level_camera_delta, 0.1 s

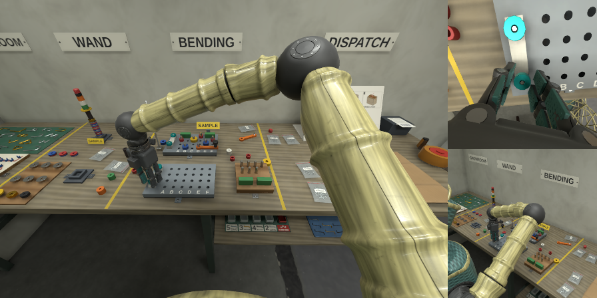R -280 482 452, -1 100 0, 91 1 -41, 35. Base. Head 7 37. Camera 1321, 0 60 80, 100 0 0

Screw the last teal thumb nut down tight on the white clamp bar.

R499501500500448499500 B500500500
